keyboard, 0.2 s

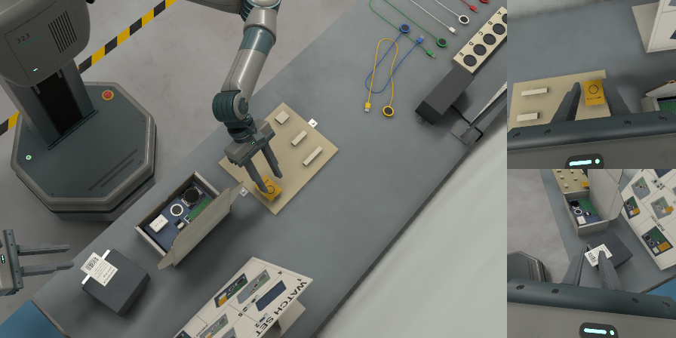R -330 1231 264, 70 67 24, 33 0 -95, 30. L 154 1327 501, 45 79 -42, -68 0 -73, 47. Base. Camera 1395, 8 93 37, 100 -8 0

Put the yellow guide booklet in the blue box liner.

L> d4 f16 s4 z15
